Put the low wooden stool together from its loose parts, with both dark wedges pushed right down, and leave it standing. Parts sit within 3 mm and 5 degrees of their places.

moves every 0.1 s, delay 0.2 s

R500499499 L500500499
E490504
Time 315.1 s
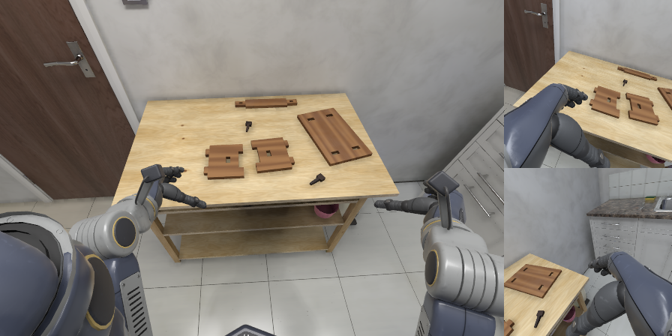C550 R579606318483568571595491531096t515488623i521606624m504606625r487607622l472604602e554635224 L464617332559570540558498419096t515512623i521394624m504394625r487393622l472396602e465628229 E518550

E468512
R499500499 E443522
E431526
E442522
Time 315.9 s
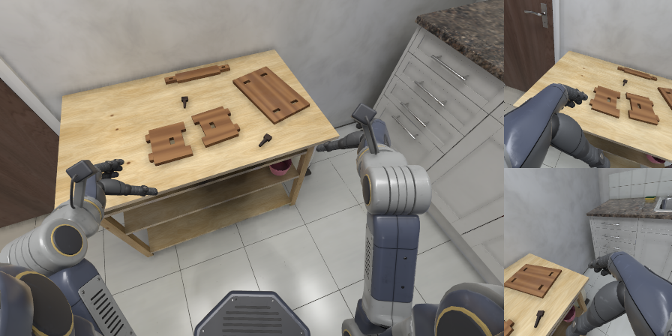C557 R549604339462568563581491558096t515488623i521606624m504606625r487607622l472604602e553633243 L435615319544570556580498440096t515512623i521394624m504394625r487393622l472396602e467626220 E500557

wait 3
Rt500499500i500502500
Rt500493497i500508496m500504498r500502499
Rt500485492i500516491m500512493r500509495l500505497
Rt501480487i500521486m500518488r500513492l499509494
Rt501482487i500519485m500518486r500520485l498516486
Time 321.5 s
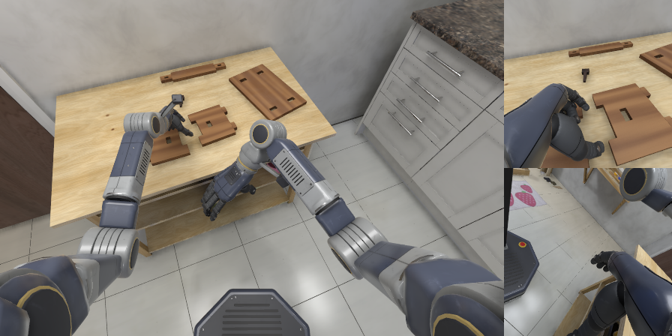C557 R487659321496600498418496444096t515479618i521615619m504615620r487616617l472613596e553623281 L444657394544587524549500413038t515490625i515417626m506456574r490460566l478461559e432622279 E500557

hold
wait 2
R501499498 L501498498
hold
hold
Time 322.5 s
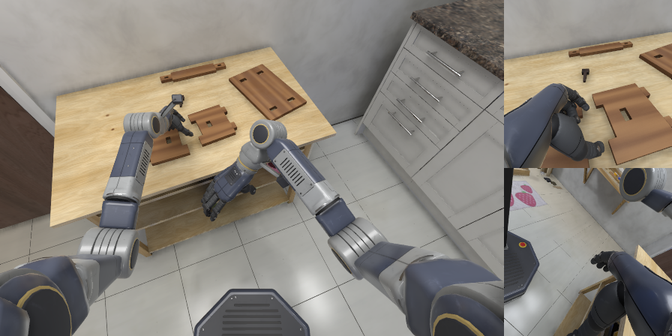C557 R487658321497600498418496444096t515479618i521615619m504615620r487616617l472613596e553623281 L444657393544587524549500413038t515490625i515417626m506456574r490460566l478461559e432622279 E500557

B526516492
B534520490
B540524488
B546527486
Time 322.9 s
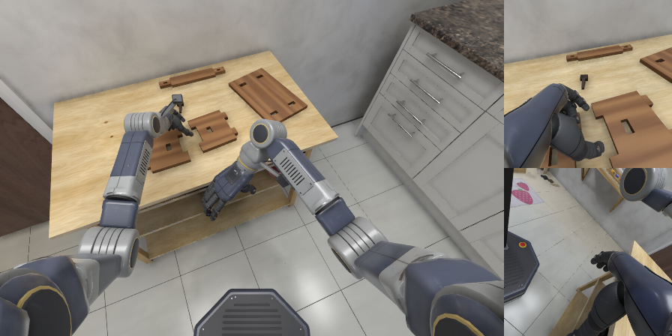C557 R487658322496600498418496444096t515479618i521615619m504615620r487616617l472613596e553623280 L444657394543587525549500413038t515490625i515417626m506456574r490460566l478461559e432622278 E500557

B550530484
B553532483
L500500499 B554532483
B553532484
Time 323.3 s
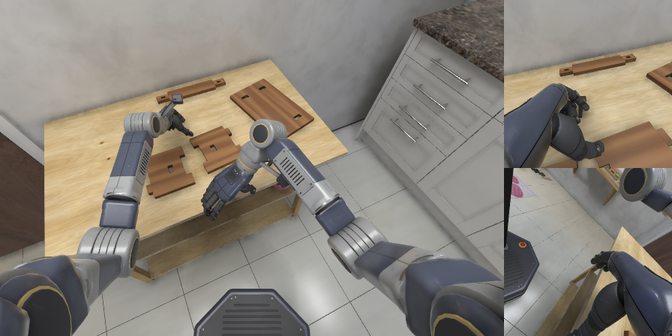C557 R487658322496600498418496444096t515479618i521615619m504615620r487616617l472613596e554623279 L444657394543587525549500413038t515490625i515417626m506456574r490460566l478461559e433622276 E500557

B552531484
B549529485
B544526486
B538522488
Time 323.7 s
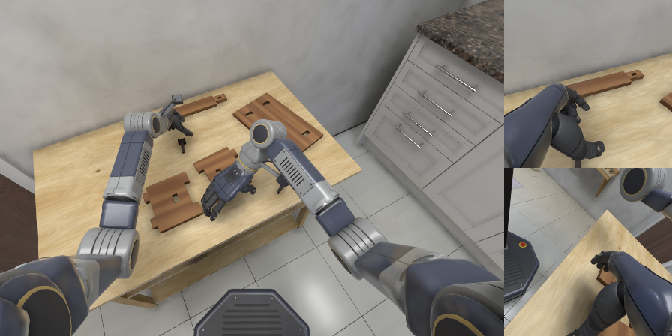C557 R487658321497600498418496444096t515479618i521615619m504615620r487616617l472613596e554623278 L445657393544587524549500413038t515490625i515417626m506456574r490460566l478461559e433622276 E500557

B531518490
B522514493
B514509496
hold
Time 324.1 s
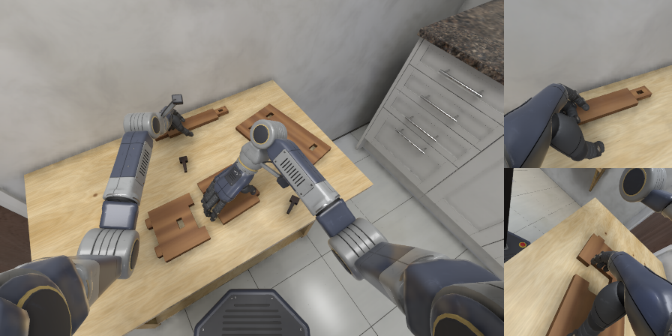C557 R487659320497600497418496444096t515479618i521615619m504615620r487616617l472613596e554623278 L445658393544587524549500413038t515490625i515417626m506456574r490460566l478461559e433622276 E500557

hold
hold
hold
hold
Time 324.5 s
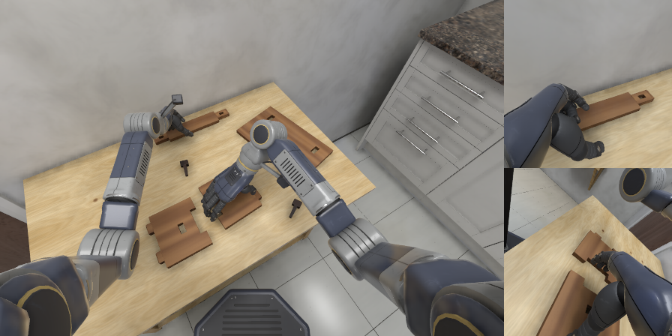C557 R487658321497600498418496444096t515479618i521615619m504615620r487616617l472613596e553623280 L444657393544587524549500413038t515490625i515417626m506456574r490460566l478461559e432622279 E500557

hold
hold
hold
hold
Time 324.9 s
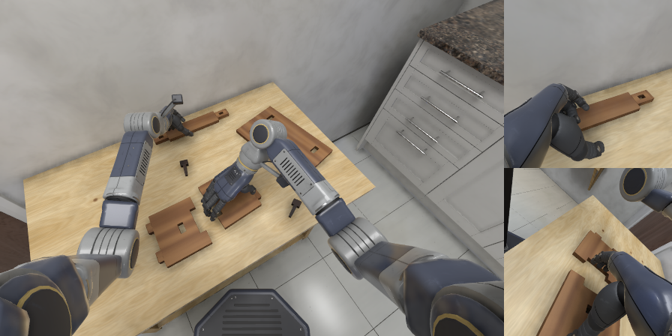C557 R487659321497600498418496444096t515479618i521615619m504615620r487616617l472613596e553623280 L444657393544587524549500413038t515490625i515417626m506456574r490460566l478461559e432622279 E500557

hold
R499501512 L499501512
R498503525 L498503525
R498505528 L499506528
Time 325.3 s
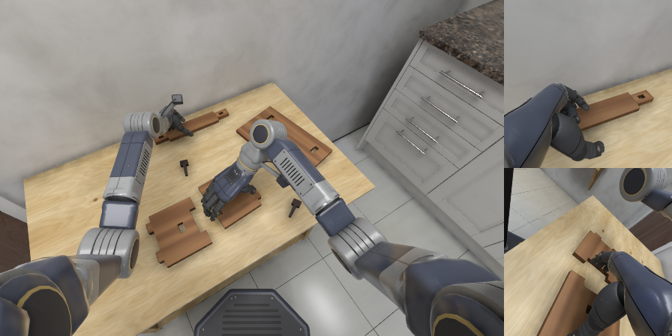C557 R487659322497600498418496444096t515479618i521615619m504615620r487616617l472613596e553623281 L444657394544587524549500413038t515490625i515417626m506456574r490460566l478461559e432622279 E500557

R499509523 L500510523
R500511512 L502510512
R500512502 L502510503
R500513497 L503511499
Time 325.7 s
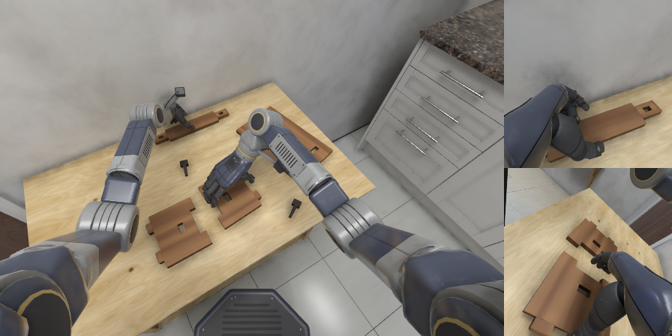C557 R486662333497600497417496444096t515479618i521615619m504615620r487616617l472613596e550617288 L444661405544587524549500413038t515490625i515417626m506456574r490460566l478461559e432615289 E500557

R500513498 L503512500
R501513499 L502513500
R501512500 L502512500
R501507499 L502507499
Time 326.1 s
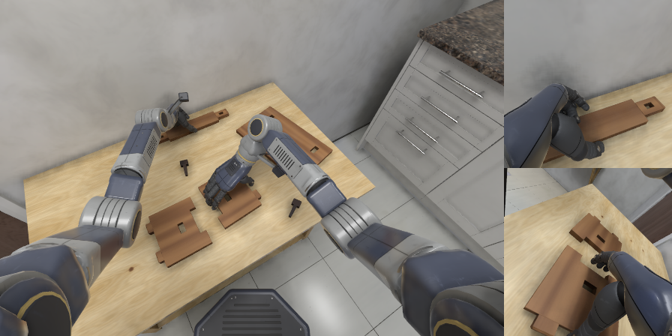C557 R486668333497600498418496444096t515479618i521615619m504615620r487616617l472613596e549617289 L445667406544587524549500413038t515490625i515417626m506456574r490460566l478461559e433614292 E500557

hold
hold
R500500499t500507505i500491505m500492505r500491505l500492506 Lt499493500i499507500
Rt500511506i500488506m500488505r500488505l500490507 Lt499488500i499511500
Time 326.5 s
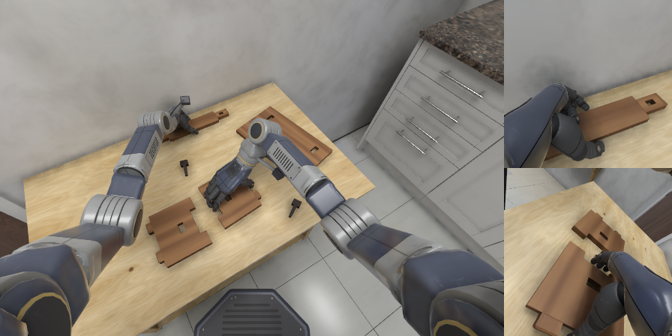C557 R486670333497600498418496444096t515479618i521615619m504615620r487616617l472613596e549617289 L445669406544587524549500413038t516490625i515417626m506456574r490460566l478461559e434614292 E500557

Rt500511505i500488505m500488504r500488504 Li500511500
Rt500510503i500496501m500499500r500495501 Lt499498500i500502500
R501501499t500525506i500490503m500498500r500496501 Lt500488498i502515497m500500499r500500499l500500499
Rt500540505i499483504m500494500r500494502 Lt501474494i503528493m500500497r500500497l501500497
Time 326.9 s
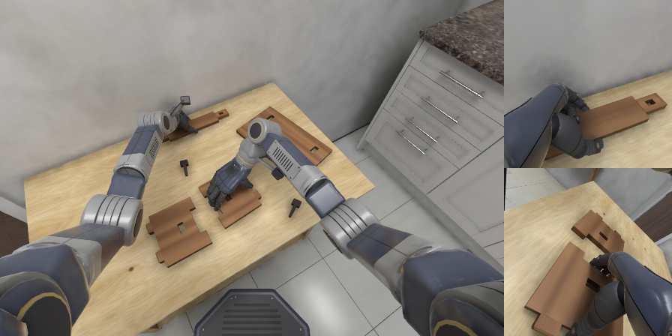C557 R486670333497600498418496444096t515480620i521608623m504607624r487606621l472603603e548617289 L445669406544587525549500413031t516485625i515422626m506456574r490460566l478461559e434614292 E500557

Rt501544505i499479505m500491501r500493502 Lt502463489i505537487
Rm500490501 Lm500500497r500500497l501499497
Ri500477505r501496501 Lt503461488i506538487m500500497r500500497l501499497
Rt500540503 Lt502462488m500500497
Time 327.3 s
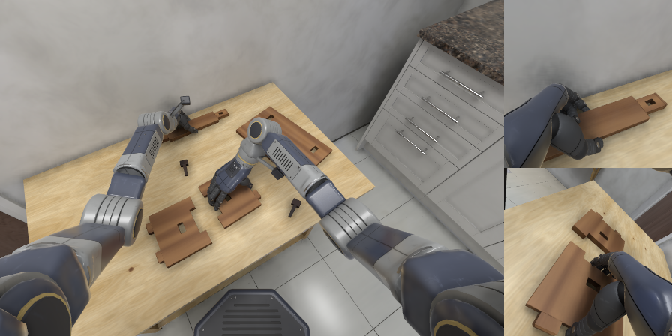C557 R486670333497600498418497444096t516485622i521609623m504608624r487608621l472603603e548617289 L445669406544587524549500413029t516484625i515424625m506456571r490460563l479461557e433614292 E500557

R500496498498501501500t499539503 L500498499m500500497r500500497l500500498
R501486498496502500500 L500494499
R502477500493508499500t498537503i500474506m501486502r501493502 L500491499t502465490i506535489m500500497r500499497l500500498
R503474501488515498500 L501488499t501474494i505527493m500500497l500499498
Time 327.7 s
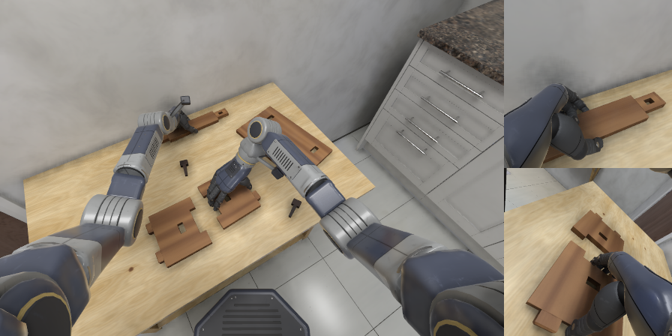C557 R486669333497600497417496444096t516487623i521611622m504610623r487610620l472603603e548617289 L445669406543587524549500413029t516484625i513424625m506456568r490460560l479460554e434614292 E500557

R505474501483520497500 L502487498500501500500t500482497i504519497m500500497r500499497l500499498
R507475502482522496500 L504486497500503500500t500480496i504521496m500500497
R509478502482522496500t498536503i499473506 L505485497500505500500t500476495i503524494m500499498r500499499l500499499
R511480503482522497500 L506484496500506500500t502472493i503528492
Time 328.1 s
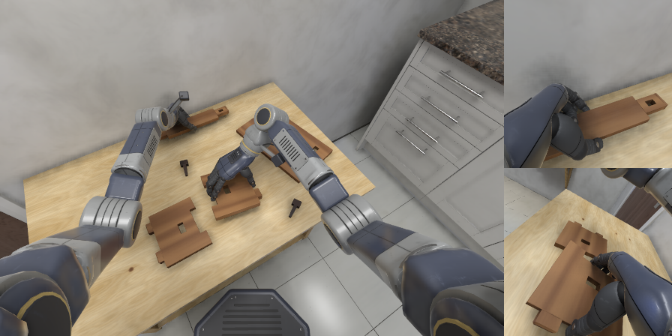C557 R488658333498597477406490467096t516487622i521611622m504610623r488610620l472603603e549616290 L445665406544587524548500412030t515485625i515424626m506456564r490459557l478459552e433614291 E500557

R512482503482523497500 L507483495500506499500t503469492i504532490r499498499
R513483503482523498500 L508482493499507499500t503465490i504535488
R515485504482523498500t498535503 L509481492499509500500t504462488i504538486
R517487504482523498500 L510482492500510500500
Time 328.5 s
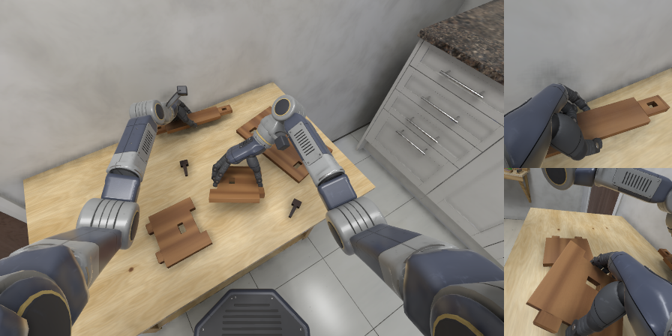C557 R492650333490588453400491504096t516487622i521611622m504610623r488610620l472603603e551617289 L448658404546586520540499408030t514484624i517424626m506455563r490457556l478458551e432614290 E500557

R517488504482523499500 L510484491500510500500i504538487
R518489505482523500500 L510486490499510500500t506462488i500538486
R519490505482523500500 L511487489499510499500
R519492505482523501500 L512489488500510499500t511463488i497538485
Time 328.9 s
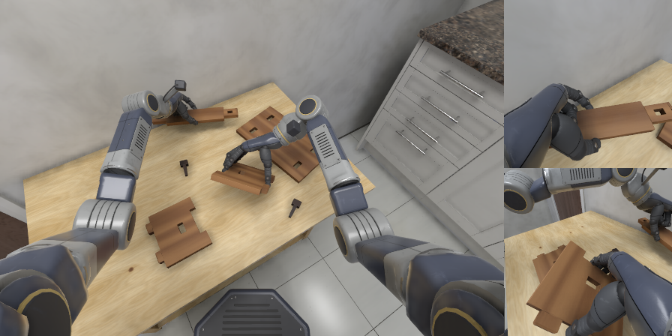C557 R498644335471573438408498540096t515487622i521611622m504610623r488610620l472603603e554619286 L452651400548587512526499403028t511483624i524424626m506455563r490457556l478458551e430614290 E500557

R519493505482522501500t498534503i499472506r501492502 L512491488500510499500
R519494505482522501500 L512493488500510500500t507462488i505537487
R520496505482522502500 L512494488500510500500
R520497505481522503500 L512496487500511500500t499462488e496499500
